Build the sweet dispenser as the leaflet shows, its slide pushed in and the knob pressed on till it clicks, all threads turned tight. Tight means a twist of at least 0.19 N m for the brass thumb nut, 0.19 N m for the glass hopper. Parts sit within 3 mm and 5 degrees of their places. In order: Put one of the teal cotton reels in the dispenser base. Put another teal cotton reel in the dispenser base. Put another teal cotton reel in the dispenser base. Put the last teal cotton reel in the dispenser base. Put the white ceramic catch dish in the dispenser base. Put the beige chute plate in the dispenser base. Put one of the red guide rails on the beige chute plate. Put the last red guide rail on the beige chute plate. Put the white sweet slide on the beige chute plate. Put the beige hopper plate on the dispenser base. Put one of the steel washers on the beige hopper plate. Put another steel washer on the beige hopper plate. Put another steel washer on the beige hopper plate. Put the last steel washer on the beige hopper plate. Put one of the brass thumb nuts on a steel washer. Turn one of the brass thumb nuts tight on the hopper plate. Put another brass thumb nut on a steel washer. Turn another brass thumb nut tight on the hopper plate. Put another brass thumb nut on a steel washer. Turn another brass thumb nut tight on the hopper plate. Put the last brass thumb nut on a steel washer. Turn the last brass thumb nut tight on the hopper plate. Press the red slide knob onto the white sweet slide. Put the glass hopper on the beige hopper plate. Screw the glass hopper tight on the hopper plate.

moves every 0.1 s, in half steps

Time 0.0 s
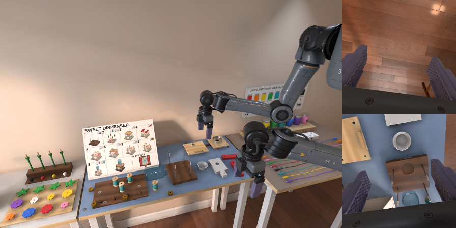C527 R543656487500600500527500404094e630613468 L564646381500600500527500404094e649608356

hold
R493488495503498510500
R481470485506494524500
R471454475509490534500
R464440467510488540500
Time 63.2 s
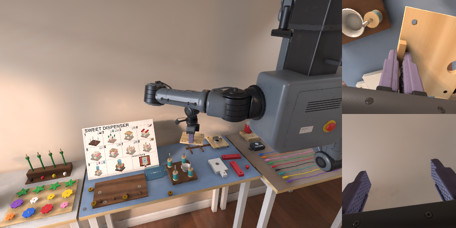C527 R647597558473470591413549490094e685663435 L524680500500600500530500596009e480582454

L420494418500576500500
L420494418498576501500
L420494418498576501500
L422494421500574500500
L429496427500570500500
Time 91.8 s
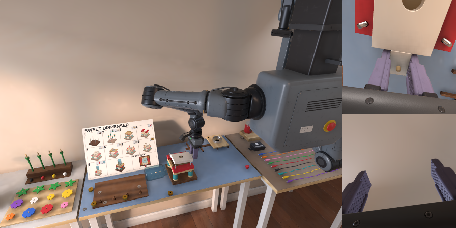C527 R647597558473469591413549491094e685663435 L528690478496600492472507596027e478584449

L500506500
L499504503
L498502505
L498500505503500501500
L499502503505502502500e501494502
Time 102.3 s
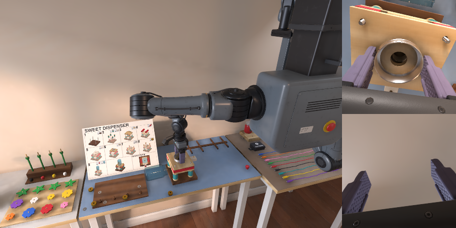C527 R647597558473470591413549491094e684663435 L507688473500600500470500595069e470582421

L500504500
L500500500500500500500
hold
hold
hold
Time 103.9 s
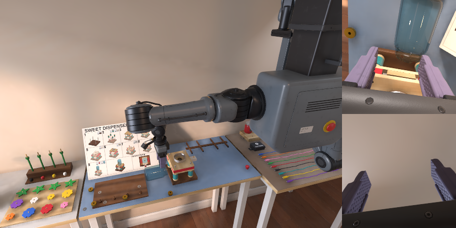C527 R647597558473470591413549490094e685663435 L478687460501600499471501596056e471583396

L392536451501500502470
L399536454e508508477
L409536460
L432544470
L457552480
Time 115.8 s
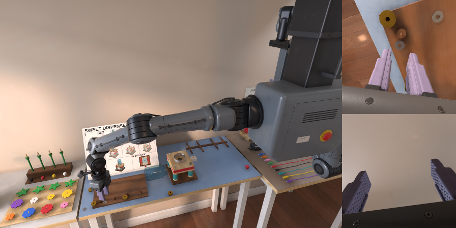C527 R647609558473469591413549491094e685674434 L411705421500600500523500597026e471595397

R500522500e499534507 L501522502e502532495
L500506500
hold
hold
hold
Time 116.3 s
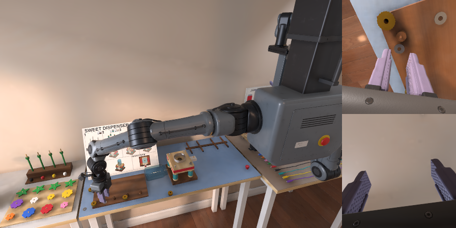C527 R647612558473469591413549491094e684678435 L411707421500600500523500597026e471598396

hold
L500512500
L500522500
L503526501
L502524499501500497500
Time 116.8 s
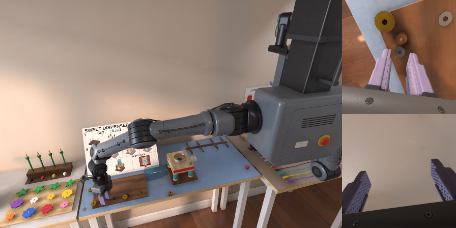C527 R647612558473469591413549491094e684678435 L412712421500600500523500597026e471599399

L499518498
R500500500 L500512500500500500500
L500508500
L500506500
L500506500
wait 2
L500502500
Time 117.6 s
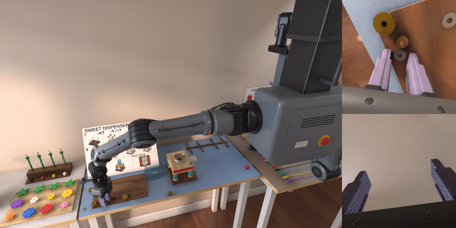C527 R647612558473470591413549491094e685678435 L412714421501600500523500597026e470600401

L500500500
L500498500
hold
L500500500
L500500500500500500497
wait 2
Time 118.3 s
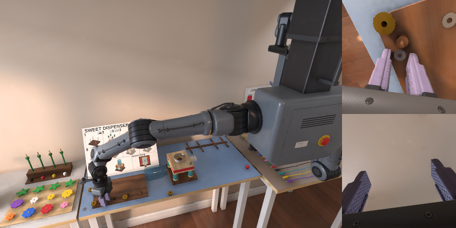C527 R647612558473469591413549491094e685678435 L412714421501600500523500597023e470600401

L500500500500500500496
L500500500500500500497
hold
L500500500500500500497
hold
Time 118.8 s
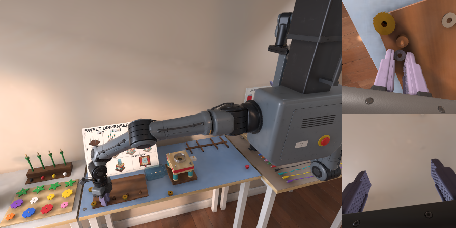C527 R647612558473469591413549491094e685678435 L412714421501600500523500597017e470600401

L500500500500500500497
hold
L500502500
hold
L500504500
hold
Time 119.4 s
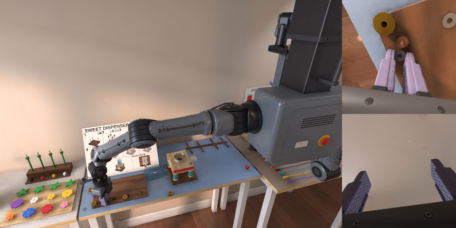C527 R647612558473469591413549491094e685678435 L412714421501600500523500597016e470600401

hold
L500478500
L503450501
L511436503
L525436509
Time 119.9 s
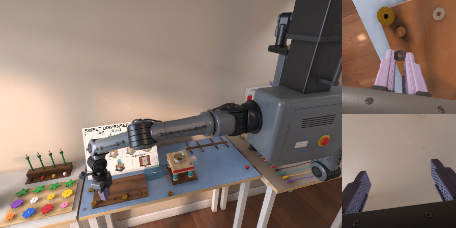C527 R647612558473469591413549490094e685678435 L413703422500600500523500597016e471598394

L556452520
L582468531
L603474540
L615472545
L619472545
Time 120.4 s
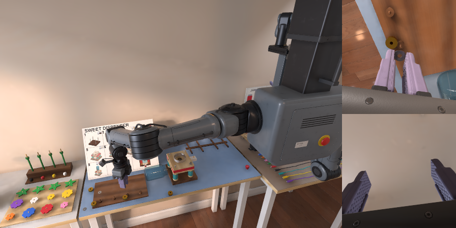C527 R647612558473469591413549491094e685678435 L439694432500600500523500597016e477595378

L619472545
L619472545
L619472545
L619472545e496480514
L619472545e488474529
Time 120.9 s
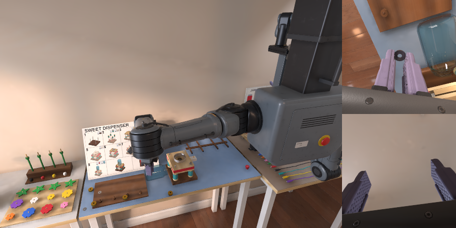C527 R647612558473469591413549491094e684678435 L471686444500600500523500597016e478592375

L619474545e483488536
L619474545
L610476541
L593482534
L562498523
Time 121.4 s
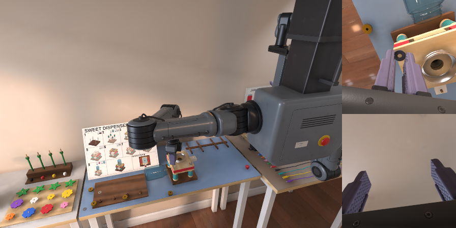C527 R647612558473469591413549491094e684679435 L499680455500600500523500597016e473592389

L533512512
L515512503
hold
hold
hold
L499514503499500498500
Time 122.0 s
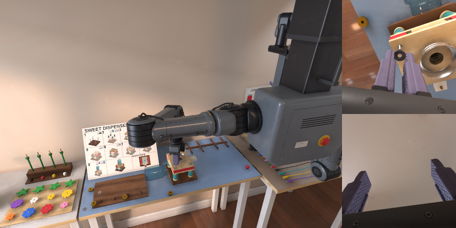C527 R647612558473469591413549491094e685679435 L502681456501600500523500597016e472593393

L501526502
L501524502
L500518500
hold
hold
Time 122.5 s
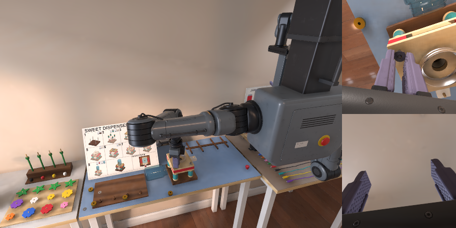C527 R647612558473469591413549491094e685678435 L502687456501600499523500597017e471594395

hold
L500506500
L500512500
L502512499
L500508500502500499510
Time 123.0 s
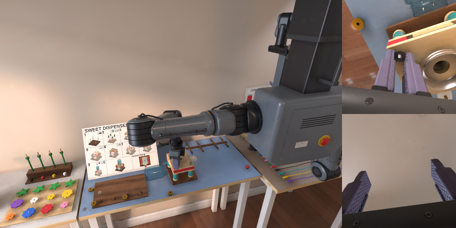C527 R647612558473469591413549491094e685679435 L502689456501600499523500597016e471594395

hold
L500502500
hold
hold
hold
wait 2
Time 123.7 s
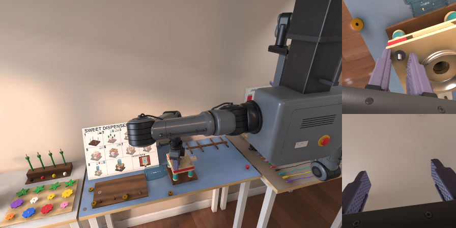C527 R647612558473469591413549491094e685679435 L502689456502600500523500597026e471594395

L500474500
L496448500
L475440495499500503500
L450450491
L420484486500500504500e513476461
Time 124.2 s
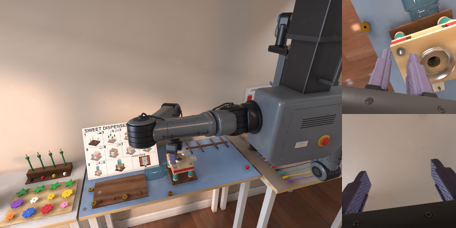C527 R647612558473469591413549491094e685678435 L496678455500600500523500597026e473592389

L396518483501500506500e513476464
L383534481501500506500e511480469
L380538480501500506500
L378538479502500508500
L378538479502500508500
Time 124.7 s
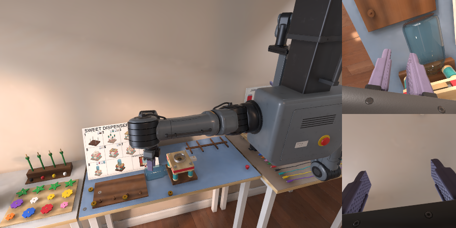C527 R647612558473470591413549490094e685678435 L465686450495600501523500597026e475587383

L378538479502500508500
L377538482504500507500
L379538481504500507500
L379538481502500508500
L379538481502500508500
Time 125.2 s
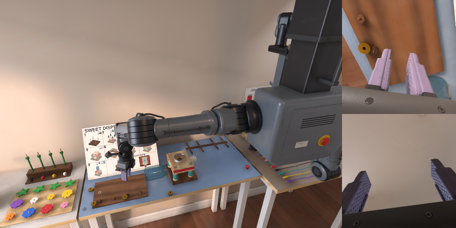C527 R647612558473470591413549491094e685678435 L432696444489599503523500597026e473589388

L379540481502500508500
L379540481502500508500
L387536483502500508500
L409528487502500508500
L437520493
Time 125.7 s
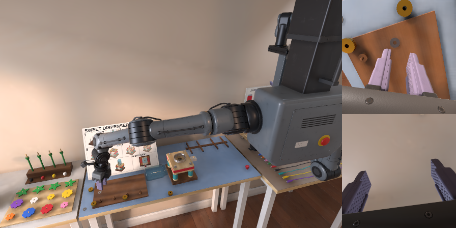C527 R647612558473470591413549491094e684678435 L401705438483598505523499597026e470601403

L469512496
L492506502499500503500
hold
L500500500
L498502501
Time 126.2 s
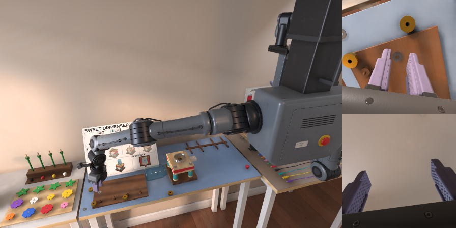C527 R647612558473469591413549491094e685678435 L397707438482598504523500597026e470604407

L498512501
L498522501
L496524500
L496524500
L496518502
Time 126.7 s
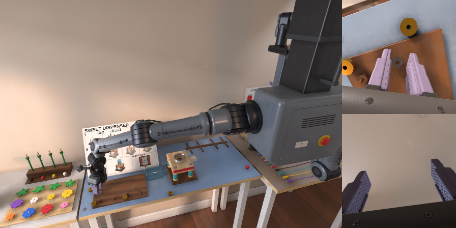C527 R647612558473469591413549491094e685678435 L396712438482598504523500597026e470607410

L498512501
L498508501
L497506499
hold
hold
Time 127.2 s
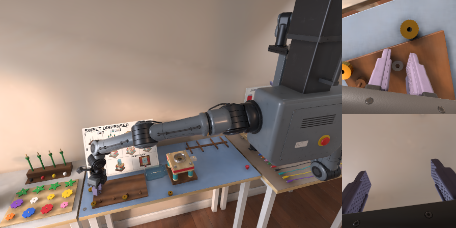C527 R647612558473469591413549491094e685678435 L395713438482598504523500597026e471609412

L501502502
L501498502
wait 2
L500500500500500500497
L499500498500500500496
hold
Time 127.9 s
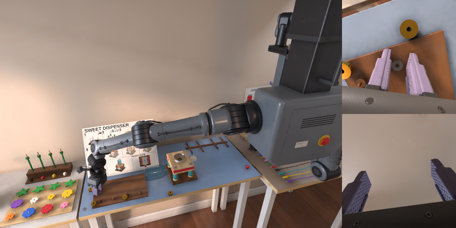C527 R647612558473469591413549491094e685678435 L395713438482598504523500597026e471609412

L500500500
L501500502500500500497
hold
L500500500500500500497
hold
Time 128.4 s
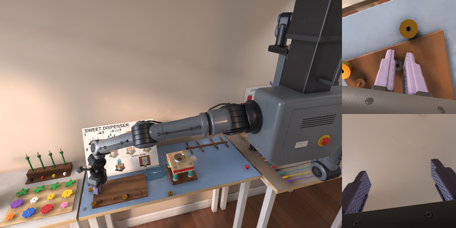C527 R647612558473469591413549491094e685678435 L395713438482598504523500597017e471609412

L500500500500500500497
L500500500
hold
L500502500
L500504500
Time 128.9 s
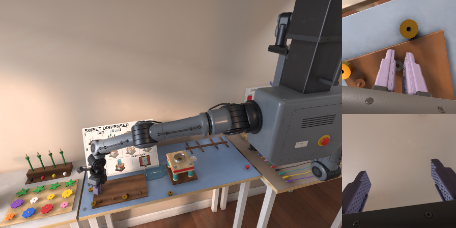C527 R647612558473469591413549491094e685678435 L395713438482598504523500597016e471609412

hold
hold
L500476500
L503448501
L512434505500506500500
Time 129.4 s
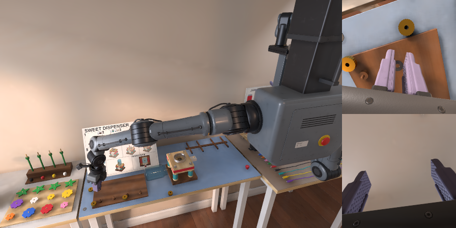C527 R647612558473469591413549491094e685678435 L396706439481598504524500597016e470605409

L529438512500514500500
L560454527500526500500
L589472539500538500500
Re501500502 L608480549501546497500e511470444
L617480553501552497500
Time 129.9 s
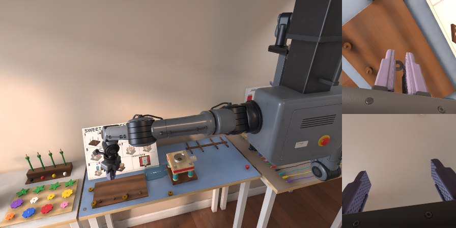C527 R647612558473469591413549491094e685678435 L417696448484598510554500584016e472593393

L620480556500554500500
L622480555499554498500
L622480555501554497500
L620478556499554498500
L622478555499554498500
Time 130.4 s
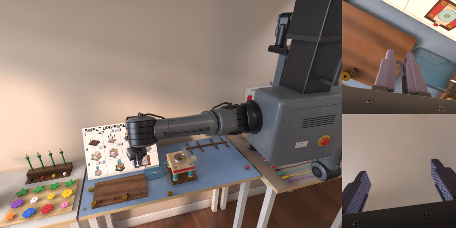C527 R647612558473469591413549491094e685678435 L450690463491598516588501547016e473589387

L622480555499554498500
L622480555499554498500
L622478555501554497500
L621478553502552499500
L621478553500552500500
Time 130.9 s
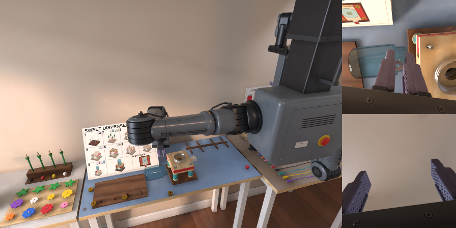C527 R647612558473469591413549491094e685678435 L484684478500598519600500498016e471592395

L621478553499554498500
L619478553499552498500
L609482546500548500500e496530586
L594486541500542500500e501520583
L564500527499528498500
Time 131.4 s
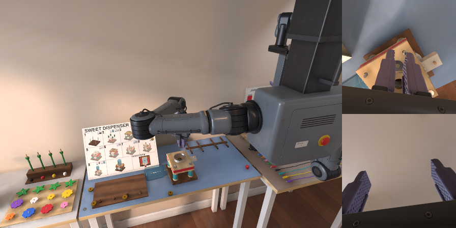C527 R647612558473469591413549491094e685678435 L513679491508598517589500455016e470600416

L535514515499514498500
L514514504500506500500
hold
L500500500
hold
L500502500
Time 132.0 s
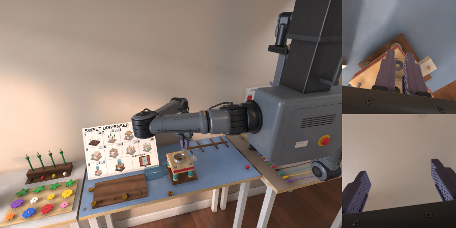C527 R647612558473469591413549491094e685678435 L516681492509598516587500451016e470602421

L497512499502500499500
L496522500
L497524499502500499500
L499518498
L499510498
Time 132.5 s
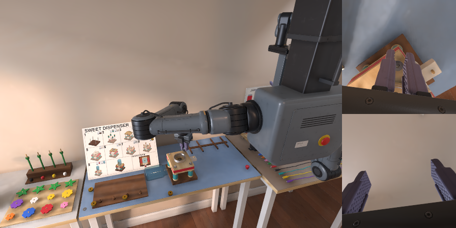C527 R647612558473469591413549491094e685678435 L515686492510598518587500451016e470603420

hold
hold
hold
L500506500
L500512500
L500512500
